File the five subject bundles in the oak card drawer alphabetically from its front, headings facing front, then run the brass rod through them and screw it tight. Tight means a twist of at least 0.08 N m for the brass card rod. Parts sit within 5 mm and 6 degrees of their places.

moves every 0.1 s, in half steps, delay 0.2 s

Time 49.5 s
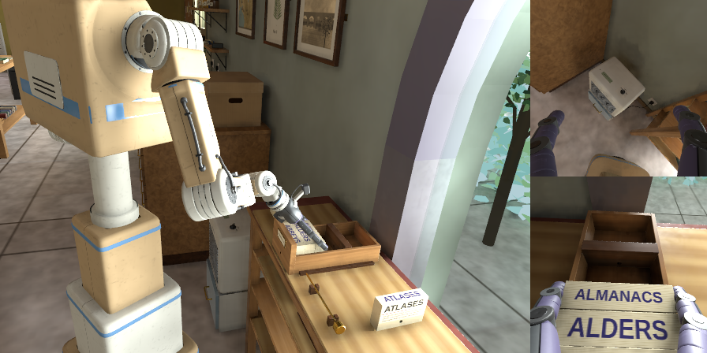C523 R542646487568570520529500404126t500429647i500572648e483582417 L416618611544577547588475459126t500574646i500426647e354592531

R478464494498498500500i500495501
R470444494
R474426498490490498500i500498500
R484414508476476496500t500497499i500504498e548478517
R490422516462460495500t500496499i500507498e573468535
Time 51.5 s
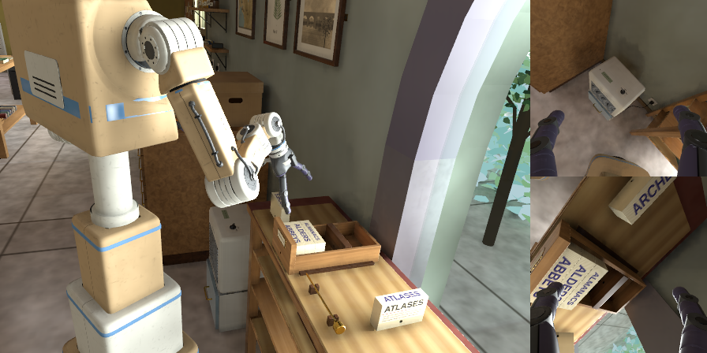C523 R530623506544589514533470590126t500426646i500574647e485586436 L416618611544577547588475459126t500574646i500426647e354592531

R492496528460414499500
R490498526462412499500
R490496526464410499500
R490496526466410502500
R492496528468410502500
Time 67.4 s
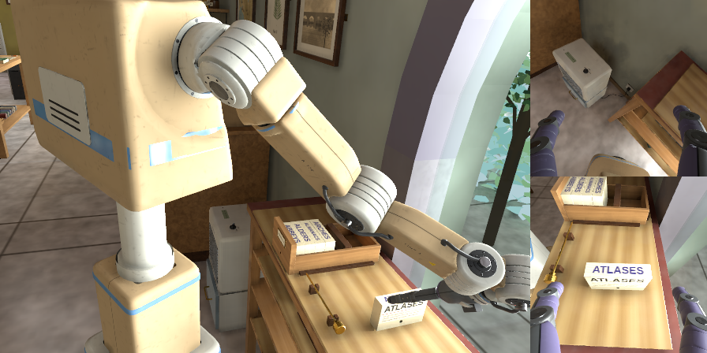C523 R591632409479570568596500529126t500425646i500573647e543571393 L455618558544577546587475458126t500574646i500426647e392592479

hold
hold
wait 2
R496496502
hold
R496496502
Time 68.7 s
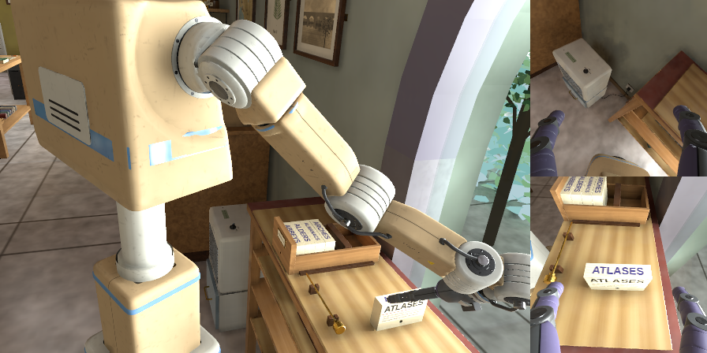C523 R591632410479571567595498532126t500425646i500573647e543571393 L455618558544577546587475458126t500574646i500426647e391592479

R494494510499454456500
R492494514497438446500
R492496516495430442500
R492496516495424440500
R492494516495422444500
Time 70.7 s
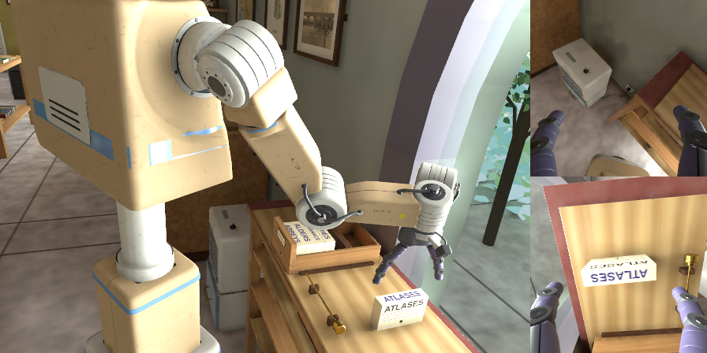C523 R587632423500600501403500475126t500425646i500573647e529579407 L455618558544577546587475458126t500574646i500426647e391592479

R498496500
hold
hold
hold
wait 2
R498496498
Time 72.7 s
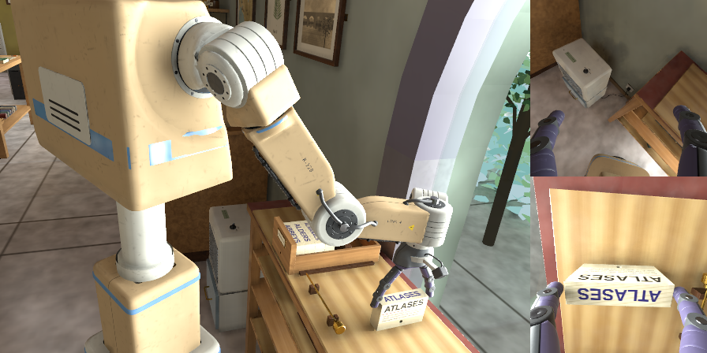C523 R587647423499600500405499469126t500425646i500574647e533579395 L455618558544577546587475458126t500574646i500426647e391592479

hold
Rt500510500i500490500
Rt500507502i500491503
Rt500503499i500501499
Rt500504502i500492503
Rt500515503i500475504
Rt500525505i500459504
R496488500t500526504i500459503
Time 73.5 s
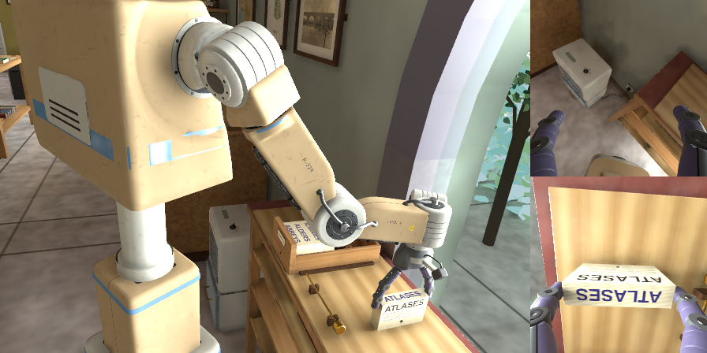C523 R587647423499600500405499469123t500430647i500570647e533579395 L455618558544577546587475458126t500574646i500426647e391592479

R496474500t500526503
R494452510500508500500
R488430526500520500500
R475424546500536500500
R463436567500556500500
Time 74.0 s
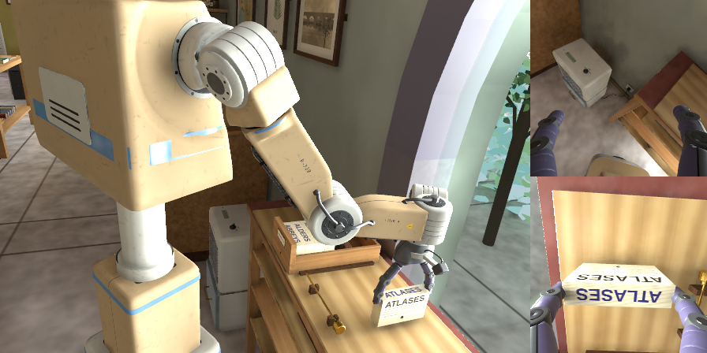C523 R586641425500600501404500473119t500432647i500568648e530579402 L455618558544577546587475458126t500574646i500426647e391592479

R455454585498570502500
R453464593498576502500
R453470595500580500500
R451470597500580500500
R449470599500582500500
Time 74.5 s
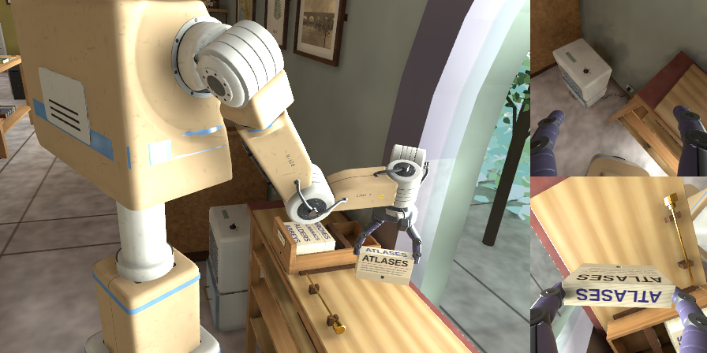C523 R577628445500600500405500531119t500432647i500568648e521579416 L454618558544577546587475458126t500574646i500426647e391592479

R451470597502582500500
R455472593502578500500
R461474581502568500500
R469478562502552500500
R477484542502536500500
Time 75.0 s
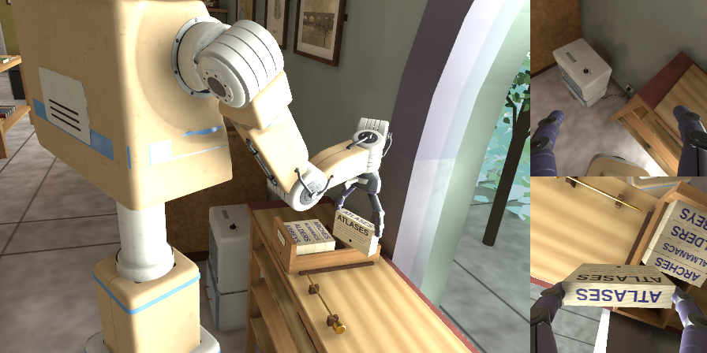C523 R564621471501600500450500587119t500432647i500568648e520575424 L454618558544577546587475458126t500574646i500426647e391592479

R488490522502518500500
R494494506502508500500
hold
hold
R500496498
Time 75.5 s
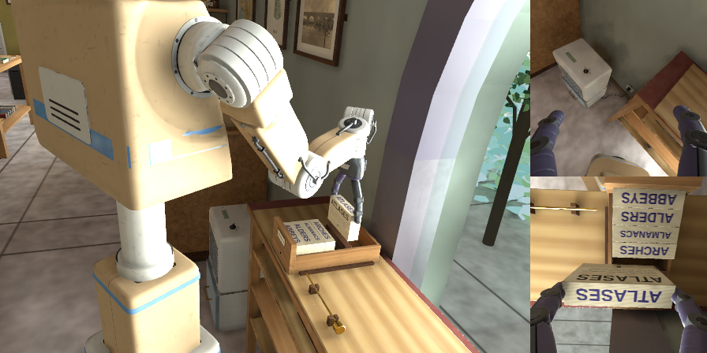C523 R560619479501600500473500596119t500432647i500568648e520574427 L454618558545577546587475458126t500574646i500426647e391592479

B502503500
B509513501
B516523503
B517525503
B512519502
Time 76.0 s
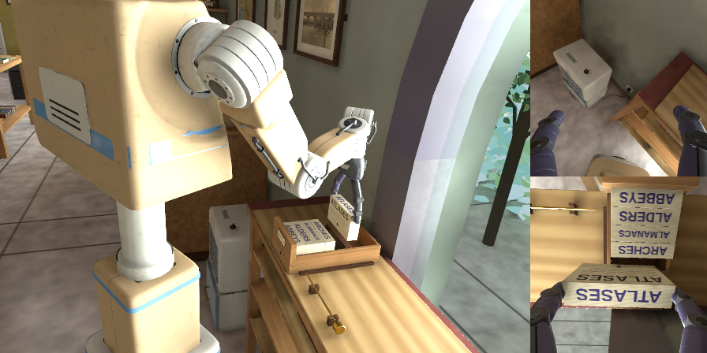C523 R560619483501600501472499596119t500432647i500568648e519573433 L454617561544576547587475458126t500574646i500426647e390592485

hold
hold
hold
hold
R498496508
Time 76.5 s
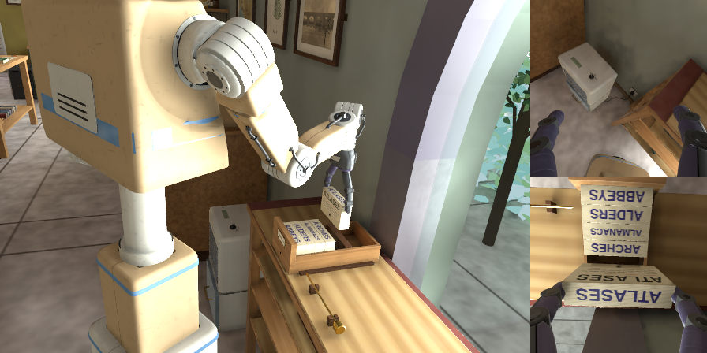C523 R558619491501600501472499596119t500432647i500568648e517574438 L451617569544576547587475458126t500574646i500426647e388592489

hold
hold
hold
hold
hold
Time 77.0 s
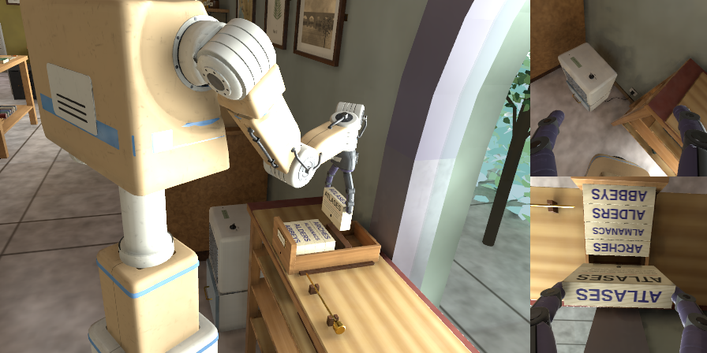C523 R558619492501600500472500596119t500432647i500568648e517574439 L451618570544577547587475459126t500574646i500426647e388592490

R500508496502500500500
R498522492506500500500
R496532488508500502500
R494536486510500502500
R490530488510500500500
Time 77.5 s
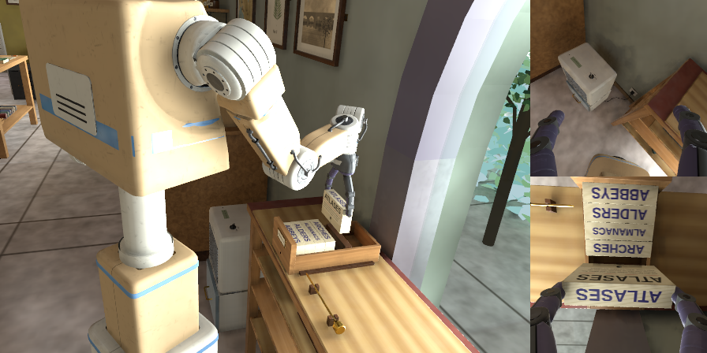C523 R558623491500600503472497596119t500432647i500568648e516576436 L451618570544577547587475459126t500574646i500426647e388592490

R488524490508500500500
R492518494
R494518496
R498516496
R498514494
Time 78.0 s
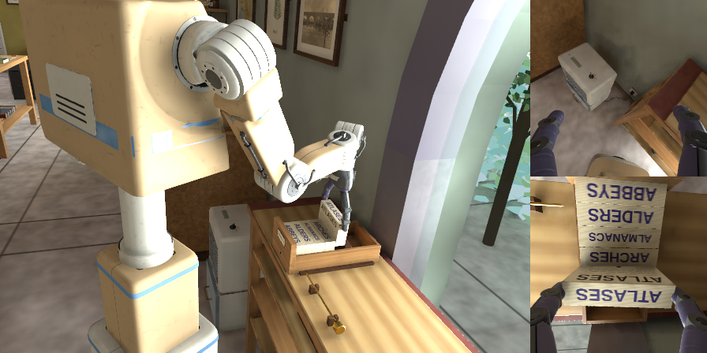C523 R556631489499600509472491596119t500432647i500568648e513579433 L451618570544577547587475459126t500574646i500426647e388592490

R498516498498500500500
R496520500494500498500
R496526504490500496500
R496530506488500496500
R498534502
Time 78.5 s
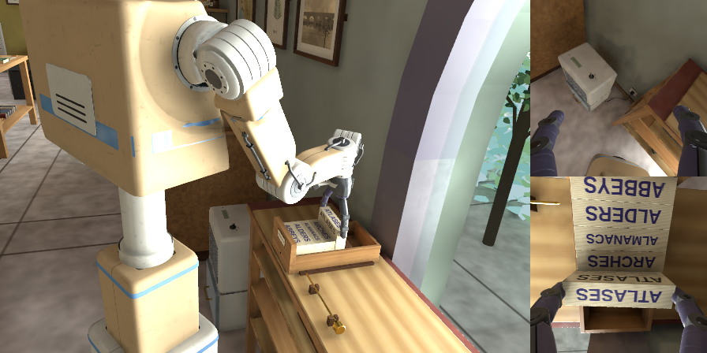C523 R555637489500600506472494596119t500432647i500568648e515579432 L451618570544577547587475459126t500574646i500426647e388592490

R498532500
R498520498500500500500
R498510498
R498502498
hold
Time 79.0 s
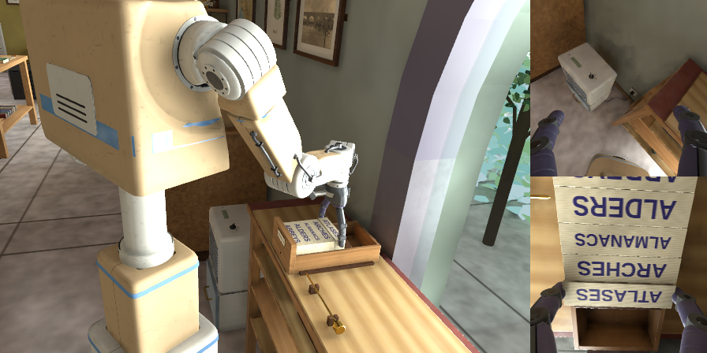C523 R555645490501600501471499596119t500432647i500568648e518577433 L451618570544577547587475459126t500574646i500426647e388592490

hold
R498500498t500513503i500480504
Rt500501500i500500501
Rt500498500i500502500
R498498498500500500500t500496500i500502500
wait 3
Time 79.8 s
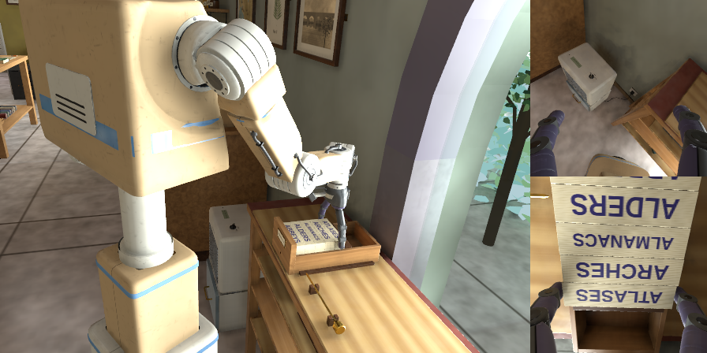C523 R555646490502600501471499596126t500428646i500571647e518577433 L451618570544577547587475459126t500574646i500426647e388592490

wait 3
R498488496
R498476496
R498460498
R498448498
R498456498t500499500i500501500
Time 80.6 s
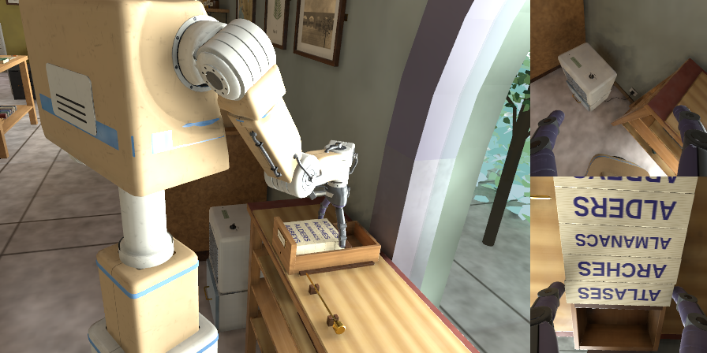C523 R555642490502600501471499596126t500427646i500571647e517577433 L451618570544577547587475459126t500574646i500426647e388592490

R498470496i500502500
R498482498t500499500
Rt500499500
Ri500501500
hold
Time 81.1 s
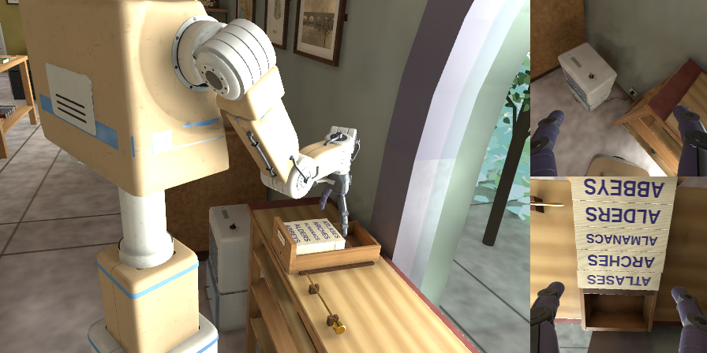C523 R555634490502600501471499596126t500426646i500573647e516577434 L451618570544577547587475459126t500574646i500426647e388592490

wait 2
Re514490506
Re522484510
Re526480510
Re528478510
Re532476510
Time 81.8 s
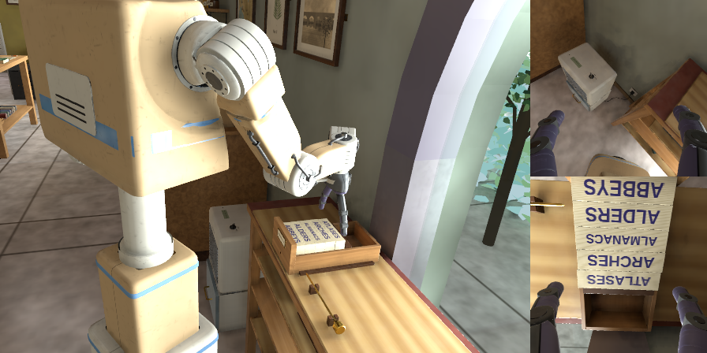C523 R555634490502600501471500596126t500425646i500574647e519575435 L451618570544577547587475459126t500574646i500426647e388592490

Re534472510
R498496498e538468509
Re540464509
R498496498e540462509
Re538462509
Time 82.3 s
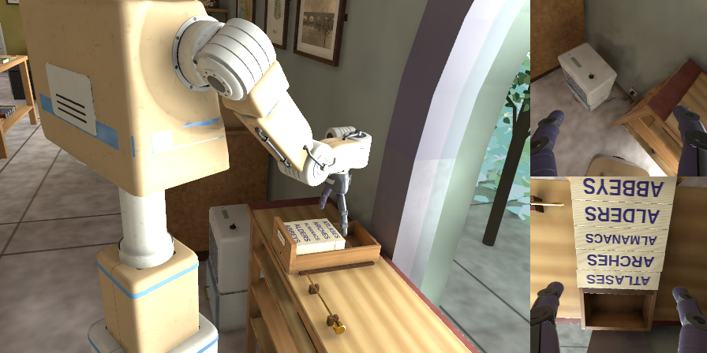C523 R555634490502600501471500596126t500425646i500574647e527569437 L451618570544577547587475459126t500574646i500426647e388592490

Re536462509
Re532462508
Re528464508
Re524466508
R498496494t500506500i500494500e520470506
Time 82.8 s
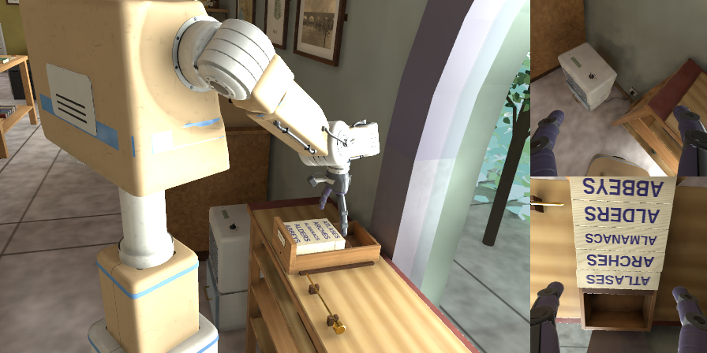C523 R555634490502600501472500596126t500425646i500574647e536560438 L451618570544577547587475459126t500574646i500426647e388592490

R500494486502496500500t500512500i500488500e520484490
R502490476506488500500i500489499e532486470
R501494452510478502500t500509499i500491499e555482437
R497498430510470504500t500507499i500490499e559486409
R495498406512460506500t500506500i500489500e558490381
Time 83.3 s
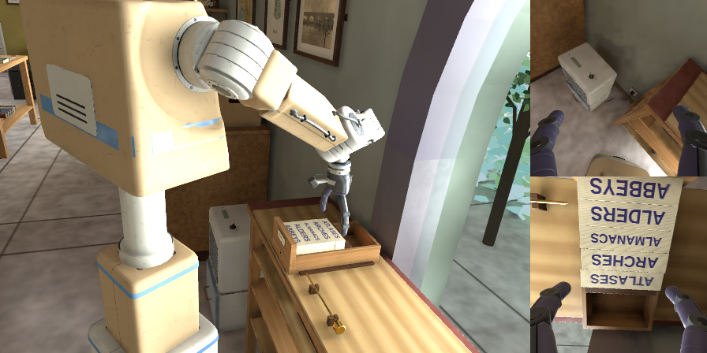C523 R556634487503600504466497594109t500437647i500562647e544555431 L451618570544577547587475459126t500574646i500426647e388592490

R498496394518454504500t500506500i500488500e546492359
R498496384520448502500t500506500i500488500
R500494382522446498500t500507500i500488500
R502494384524448496500t500507500i500488500
R502494384524448494500t500508500i500488500
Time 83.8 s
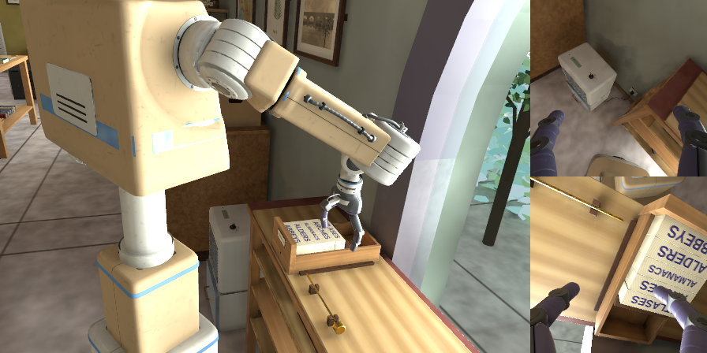C523 R555634461497598518433485572083t500447646i500546647e554552393 L451618570544577547587475459126t500574646i500426647e388591490

R502494384526448492500t500508500i500488500
R502492384526448490500t500508500i500495500
R502492384528448488500t500508500i500495500
R502492386528450486500t500511500i500497500
R504494386528452482500t500501500
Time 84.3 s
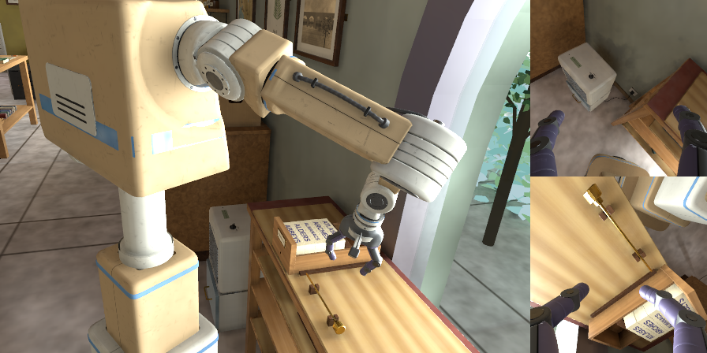C523 R555633430490593535407479530057t500459646i500532647e549535359 L451618569544577547587475459126t500574646i500426647e388592490

R504494386528454480500t500506499i500487497
R504494392528456480500t500505500i500499500
R503494400526462482500t500508499i500492498
R501496426518472484500t500513497i500487496
R499496450512480488500t500501500i500504501
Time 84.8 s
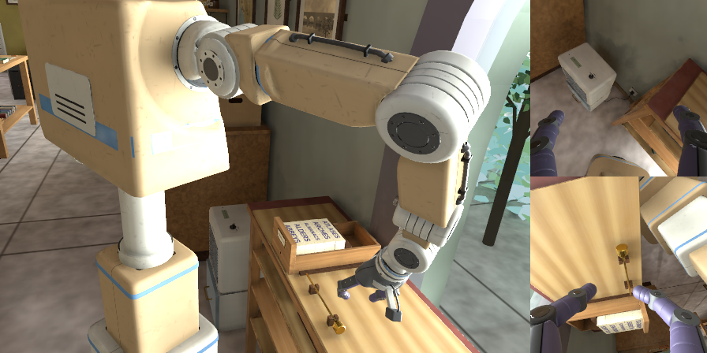C523 R555632401485584551402491484040t500469646i500525646e545520351 L451618570544577547587475459126t500574646i500426647e388592490

R496496476508490494500
R496498490
R496498498500500500500
hold
hold
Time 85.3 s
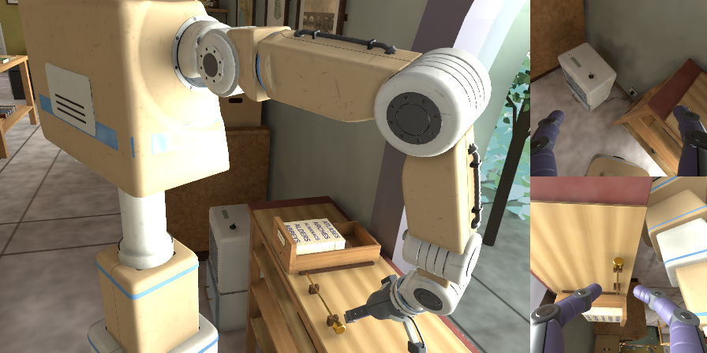C523 R556632391483581557404500472040t500471646i500528647e544520350 L451618570544577547587475459126t500574646i500426647e388592490

R496504504
R494514512
R492528522
R490544532
R487554542
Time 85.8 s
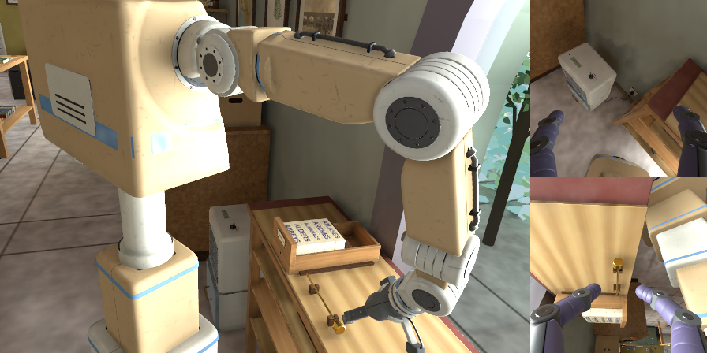C523 R555635393483581556404500472041t500471646i500528647e544524350 L451618570544577547587475459126t500574646i500426647e388592490

R483556544
R483558542
R485556540
R485550538
R488542532
